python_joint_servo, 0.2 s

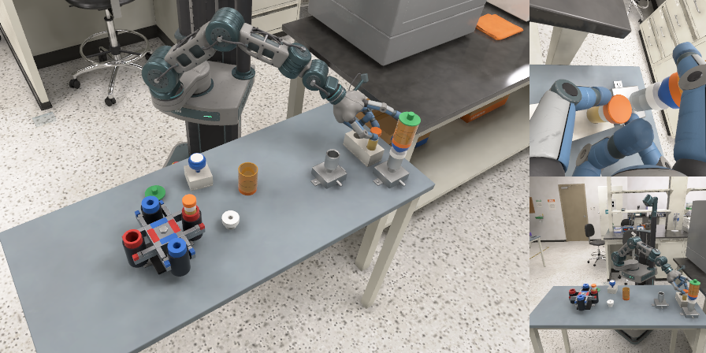R joints 9 -98 42 75 1 11 91, 236 655 121, 2 79 -62, 100 -3 0, 30, tips 0 -24 157, 93 0 158, 0 25 157, 23 0 99. Torso joints 500. Base. Camera 1386 514 1055, -68 -11 -73, -21 98 4
arm.servo_j([0.149, -1.711, 0.736, 1.310, 0.018, 0.187, 1.585])
arm.gripper.move(0.030)
arm.move_thumb(0.000, -0.024, 0.157)
arm.move_index(0.093, 0.000, 0.158)
arm.move_middle(0.000, 0.025, 0.157)
arm.move_ring(0.023, 0.000, 0.099)
torso.move(0.500)
base.move(0.000, 0.000, 0.000)

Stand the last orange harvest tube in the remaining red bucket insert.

arm.servo_j([0.144, -1.707, 0.720, 1.306, 0.019, 0.207, 1.585])
arm.gripper.move(0.015)
arm.move_thumb(0.000, -0.019, 0.155)
arm.move_middle(0.000, 0.016, 0.153)
